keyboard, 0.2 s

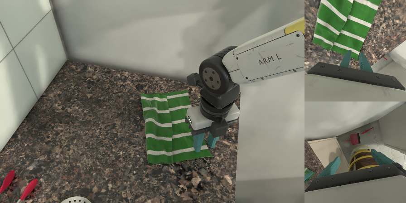R 574 414 352, 0 100 0, 93 0 -37, 110. L 141 595 366, 0 100 0, 95 0 31, 30. Camera 1537, 1 76 65, 100 -1 0

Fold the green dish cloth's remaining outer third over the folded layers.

L> a3 f10 s3 q1
